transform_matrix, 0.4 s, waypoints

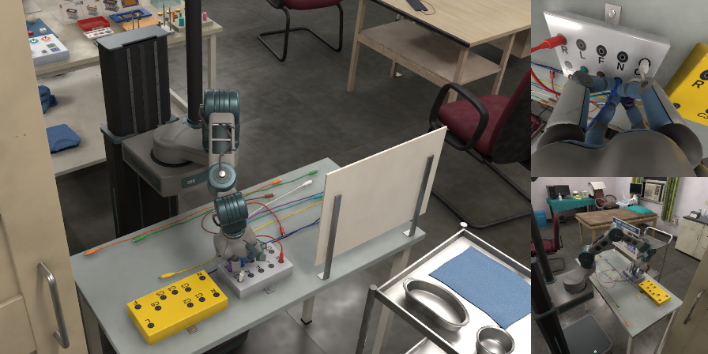R 534 -107 66, -20 25 -95, -62 -78 -7, 14, tips 0 -22 156, 6 0 154, 0 10 158, -7 0 156. Base. Camera 1520 -892 1289, -60 53 -60, 63 77 5
matrix: 0.756 -0.622 -0.204 0.534 -0.573 -0.779 0.253 -0.107 -0.316 -0.074 -0.946 0.066; gripper: 0.014; thumb: 0.000 -0.022 0.156; index: 0.006 0.000 0.154; middle: 0.000 0.010 0.158; ring: -0.007 0.000 0.156
base: 0.000 0.000 0.000

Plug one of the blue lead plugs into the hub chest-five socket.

matrix: 0.752 -0.623 -0.217 0.534 -0.574 -0.780 0.250 -0.107 -0.325 -0.064 -0.944 0.056; gripper: 0.000; thumb: 0.000 0.006 0.140; index: -0.025 0.000 0.127; middle: 0.000 -0.032 0.123; ring: 0.030 0.000 0.124
